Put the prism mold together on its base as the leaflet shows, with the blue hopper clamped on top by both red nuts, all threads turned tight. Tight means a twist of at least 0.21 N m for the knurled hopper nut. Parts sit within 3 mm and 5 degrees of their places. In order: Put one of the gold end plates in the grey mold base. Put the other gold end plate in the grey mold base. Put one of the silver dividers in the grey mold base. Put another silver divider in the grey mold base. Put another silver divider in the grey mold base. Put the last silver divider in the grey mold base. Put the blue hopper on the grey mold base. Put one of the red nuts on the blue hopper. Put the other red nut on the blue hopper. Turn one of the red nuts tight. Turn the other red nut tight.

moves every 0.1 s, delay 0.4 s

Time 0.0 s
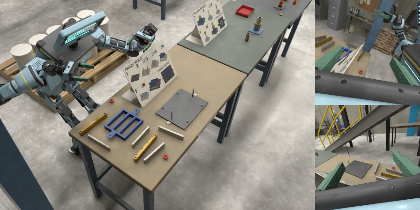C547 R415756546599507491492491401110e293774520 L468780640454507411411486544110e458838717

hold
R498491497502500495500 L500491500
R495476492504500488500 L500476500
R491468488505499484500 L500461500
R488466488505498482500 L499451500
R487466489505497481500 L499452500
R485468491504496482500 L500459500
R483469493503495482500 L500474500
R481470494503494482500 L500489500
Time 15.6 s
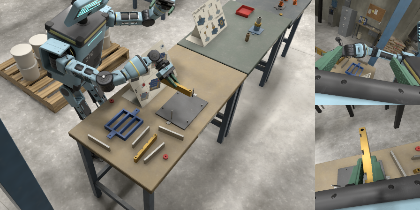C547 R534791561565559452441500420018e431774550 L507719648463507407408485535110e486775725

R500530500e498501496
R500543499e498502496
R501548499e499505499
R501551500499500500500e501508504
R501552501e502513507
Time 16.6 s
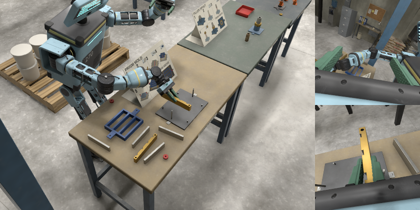C547 R535824561565559452441499419018e431778551 L506718648463507407408486535110e486775725

hold
R499495501
hold
hold
hold
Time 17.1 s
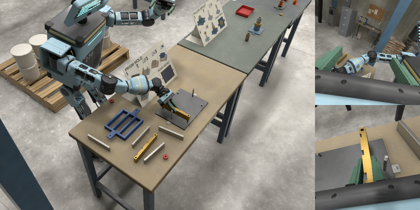C547 R535844561565559452441499419018e432786558 L507719648463507407408486535110e486775725

hold
R499495500
hold
hold
hold
R499501503500500500500
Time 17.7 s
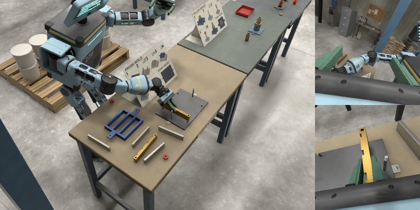C547 R535844561565559452441499419018e432785558 L506718648463507407408486535110e486775725

R498506505501500500500
R498507504
R499505501e502500503
R499507500e503498505
R499510501e502501506
R499507501e501503504
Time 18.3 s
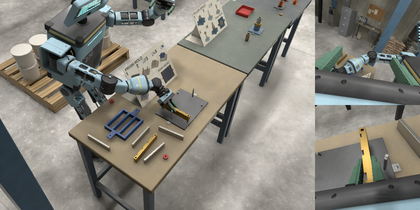C547 R535844561565559452441499419018e432786558 L506718648463507407408486535110e486775725

Re501501500
R499497501
hold
R500499500500500500516
hold
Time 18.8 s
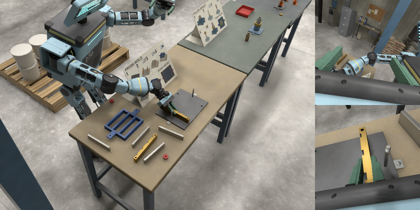C547 R535851562565559452441499419018e433788561 L506718648463507407408486535110e486775725

R499501501
hold
R500499500
R500486500
R499473499
R495460496501502500500
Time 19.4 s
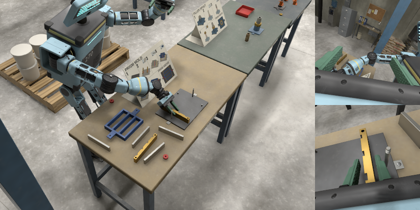C547 R535850562565559452441500419034e433788561 L506718649463507407408486535110e486775725

R490453492501505501500
R481459481501511501500e494472479
R472472473501516501500
R467486468501519502500
R465495467502519502500
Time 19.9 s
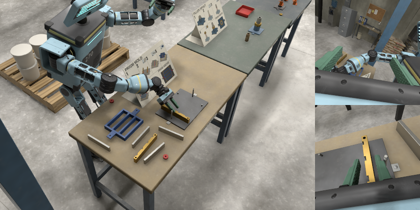C547 R534840561564560452440500420034e433782556 L506718649463507407408486535110e486775725

R464502467502520502500
R464505468502520501500
R465507468502520501500
R464507468502520501500
R464506469502519501500
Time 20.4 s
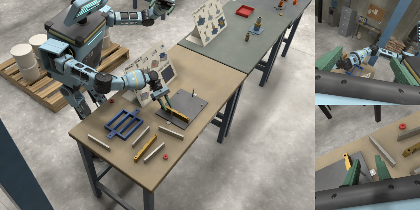C547 R522827549550562439423500437034e428773545 L506718648463507407408486535110e486775725

R465506469502519501500
R465506469502520501500
R465506470502520501500e488501488
R465506470502519501500e487500487
R465507471502519500500
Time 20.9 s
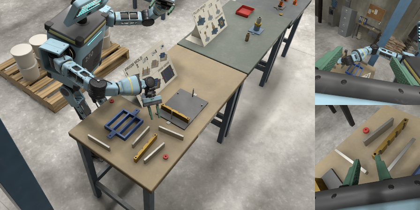C547 R501830529521565427404500472034e421775536 L506718648463507407408486535110e486775725

R465511471502519500500
R467514472502518500500
R474518479501514500500
R483520487501510500500
R492513494
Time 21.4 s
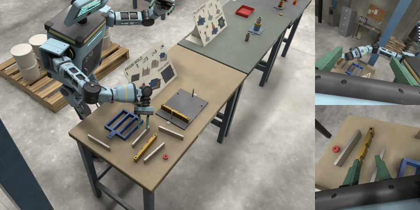C547 R484833514496568427400499505034e414776529 L506718649463507407408486535110e486775725

hold
hold
hold
hold
hold
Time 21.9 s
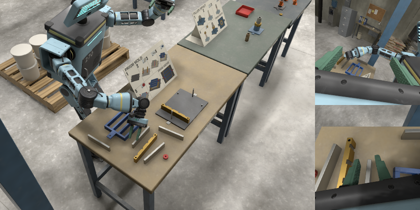C547 R470842502477570432405499531034e409781526 L506718648463507407408486535110e486775725

R501500500
R501501500
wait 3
B502501499
B507506494
B514512488
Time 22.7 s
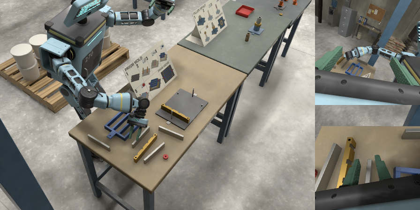C547 R470842502477570432405499531034e409781526 L506718648463507407408486535110e486775725

B522518483
B529524478
B535528474
R501500500 B539530471
B541532469
B542533468
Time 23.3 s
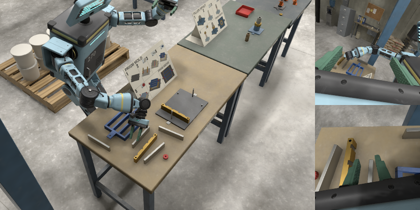C547 R472842501475570433406499534034e412781527 L512718646461507408409486538110e496775724

B541532468
B539530470
B535528473
B530524477
B524519481
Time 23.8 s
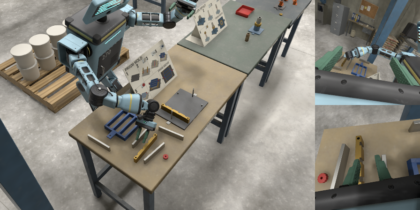C547 R481842498468570436410499544034e424781530 L538718638450507413414486548110e529775716

B517514486
B509508493
hold
hold
hold
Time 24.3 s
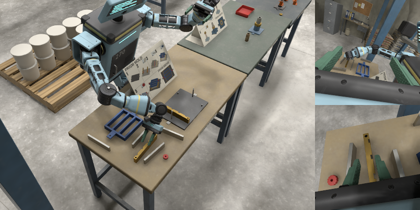C547 R489842494462570440415499553034e435781532 L559719628442507419419486557110e557775707

hold
hold
hold
hold
hold
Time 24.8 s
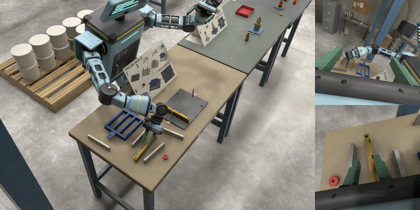C547 R489842494461570440416499554034e436781532 L560718627441507419419486558110e561775706

hold
hold
R497506501500500500508
R495513502499501500500
R496519501
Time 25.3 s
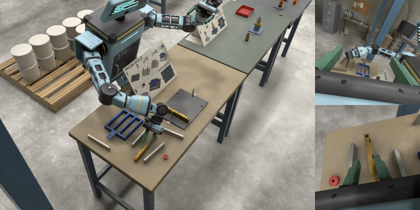C547 R489842494461570440416499554034e436781532 L560718627441507419419486558110e561775706

R499521501
R500522500
R500521500
R500512500
hold
